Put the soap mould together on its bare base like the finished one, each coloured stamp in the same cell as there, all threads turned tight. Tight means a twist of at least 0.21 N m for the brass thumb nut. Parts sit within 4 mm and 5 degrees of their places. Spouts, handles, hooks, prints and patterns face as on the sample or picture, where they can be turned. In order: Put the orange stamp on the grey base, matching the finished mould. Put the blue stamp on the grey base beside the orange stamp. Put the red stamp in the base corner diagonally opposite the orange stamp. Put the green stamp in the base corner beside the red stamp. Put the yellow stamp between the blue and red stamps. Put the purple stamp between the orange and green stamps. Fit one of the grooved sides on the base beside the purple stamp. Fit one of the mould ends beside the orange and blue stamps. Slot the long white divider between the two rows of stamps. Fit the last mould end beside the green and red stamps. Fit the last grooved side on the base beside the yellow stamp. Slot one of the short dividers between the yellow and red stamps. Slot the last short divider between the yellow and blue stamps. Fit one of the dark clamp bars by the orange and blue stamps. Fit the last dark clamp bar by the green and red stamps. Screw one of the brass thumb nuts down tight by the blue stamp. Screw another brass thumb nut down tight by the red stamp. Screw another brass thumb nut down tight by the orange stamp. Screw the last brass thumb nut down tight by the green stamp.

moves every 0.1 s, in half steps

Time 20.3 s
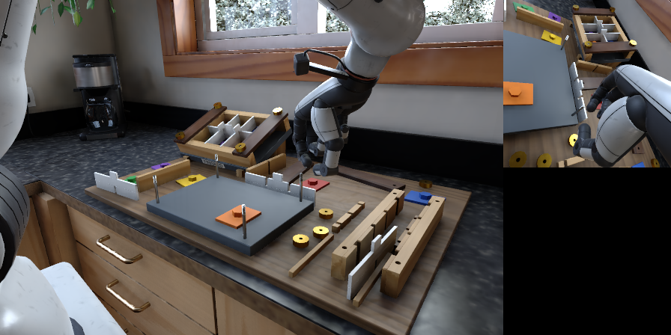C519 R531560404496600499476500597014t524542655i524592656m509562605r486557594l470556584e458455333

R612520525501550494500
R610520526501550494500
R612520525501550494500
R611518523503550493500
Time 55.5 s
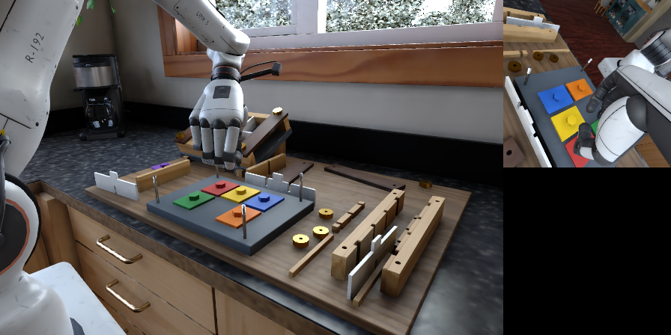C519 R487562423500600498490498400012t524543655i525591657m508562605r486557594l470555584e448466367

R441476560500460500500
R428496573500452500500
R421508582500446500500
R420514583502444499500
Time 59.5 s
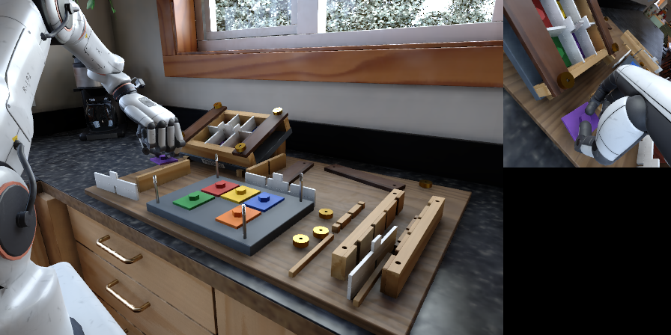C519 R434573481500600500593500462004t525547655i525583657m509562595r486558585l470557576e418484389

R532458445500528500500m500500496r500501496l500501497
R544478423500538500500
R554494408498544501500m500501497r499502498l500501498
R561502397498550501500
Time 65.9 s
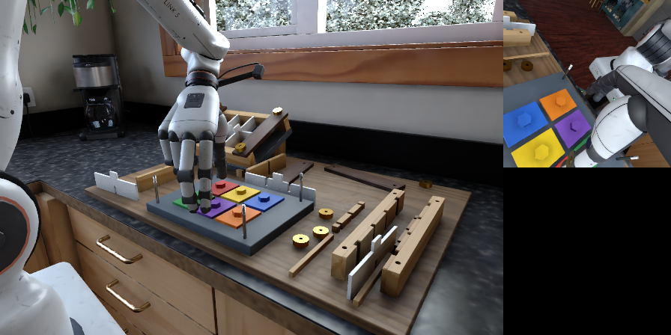C519 R478565404504600499484500401136t521485676i533648677m509645678r486557593l469555585e441456351

R501498497t499507501i501495501m501496500
R502490496t500514501i501488501m500488500
R507482496500498500500t500515501i500485501m500488500
R523480491500492500500t500512500i500488500m500489500
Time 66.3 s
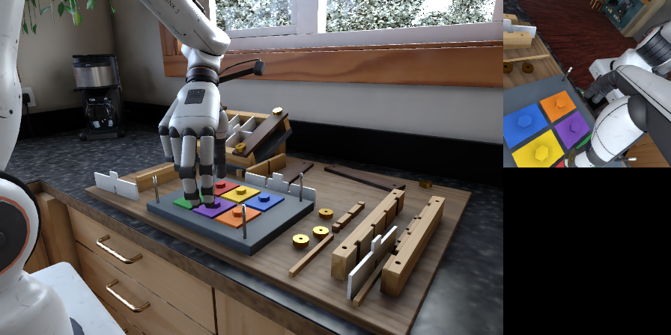C519 R479562404504600499485500401114t521500677i533634678m509635678r486557593l469555585e441456350

R542486484500486500500t500512500i500489500m500488500
R564494474500478500500t500512500i500488500m500488500
R578500470498472501500t500512500i500488500m500488500
R586500468498470501500t500511500i500489500m500488500
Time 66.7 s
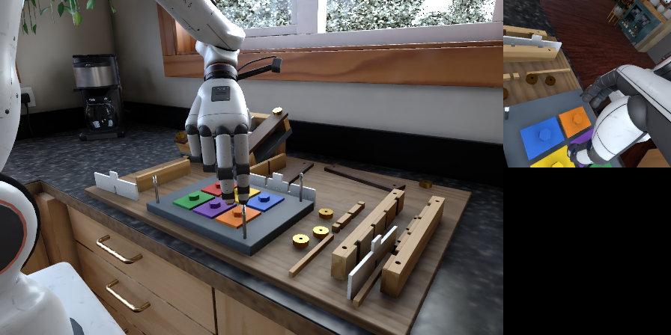C519 R493562399502600500503500400085t521514677i533620678m509620678r486557593l469555585e443455348

R588498467499470498500t500510500i500488500m500488500
R588498467499470498500t500509500i500488500m500488500
R590498467499470498500t500509500i500488500m500488500
R590500467499470498500t500509500i500488500m500488500
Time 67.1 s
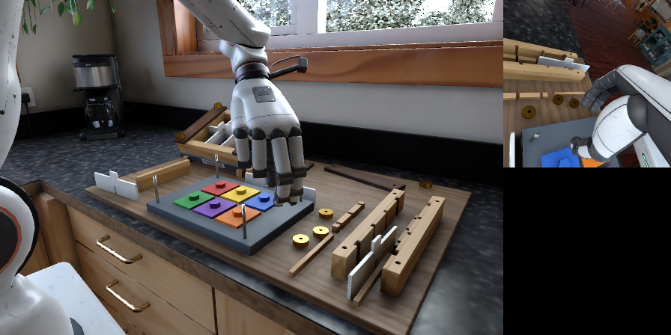C519 R512562392501600500525500403058t521525677i533605678m509605678r486557593l469555585e445455345

R589500469498470497500t500509500i500488500m500488500
R590498467498470497500t500510500i500495500m500495500
R590498467498468497500t500510500i500494500m500495500
R589500466498468497500t500502499i500497499m500498499l501501499
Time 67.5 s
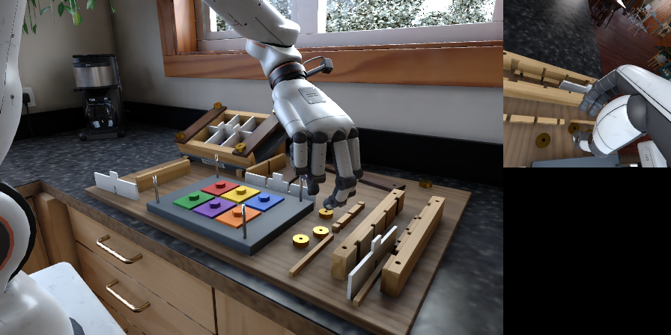C519 R532562385501600499546499411037t521537677i533595678m509596678r486557593l469555585e448455342

R588500467498470497500t501508498i499492499m500492498r500500497l501501497
R589500469499470498500t500502500i500499500m500498500r500500501l501500500
R589498469499470498500t500508499i500497500m500497500r500500499l500500499
R586498468498470497500t499497501i501502500m500502501r500500502l500500502
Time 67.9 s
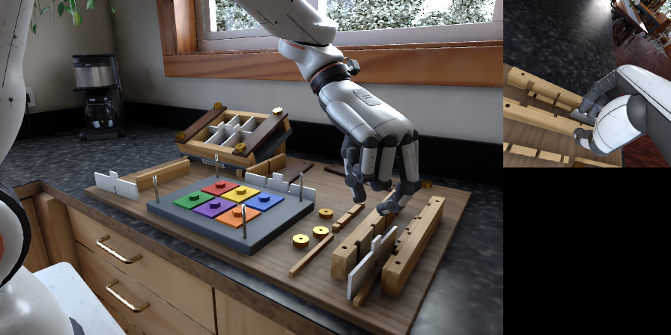C519 R551562378500600498565499424028t522542676i533591678m509592677r486557593l470556584e453455340

R584498469500470496500t500499500l500500501
R571500475500476496500
R556502480500482496500
R530508488500488496500
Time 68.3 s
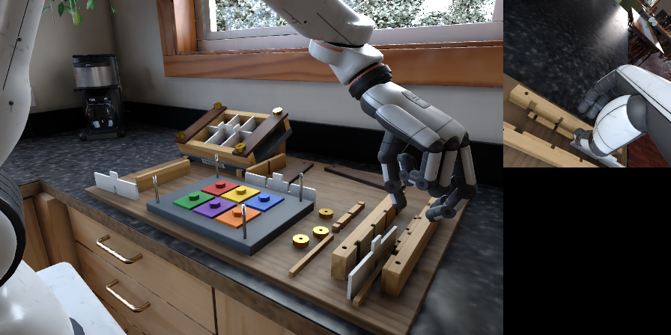C519 R565563373501600498577498436032t522540676i534593678m509593678r486557594l470555585e457456339

R513514494
hold
R500504500
hold
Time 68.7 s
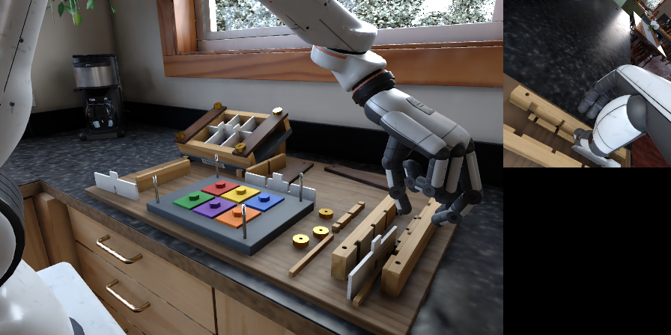C519 R566565373502600498578497437032t522540676i534593678m509593678r486557594l470555585e458456339

hold
R499506498
R499516498
R499526498
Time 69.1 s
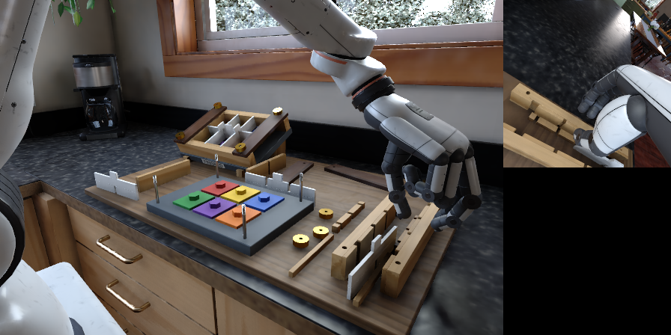C519 R566567373502600498578497437032t522540676i534593678m509593678r486557594l470555585e459457339

R497530499
R497526499
R499516498
R499506498
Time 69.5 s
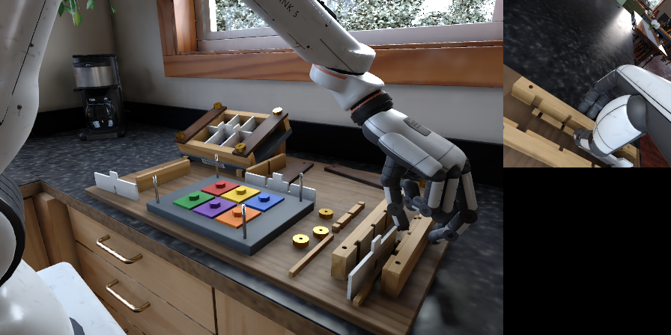C519 R566572373502600498578497437032t522540676i534593678m509593678r486557594l470555585e461458341

Rt500501500i500499500m500498500
Rt500503500i500497500m500495500
hold
Rt500503500i500497500m500495500
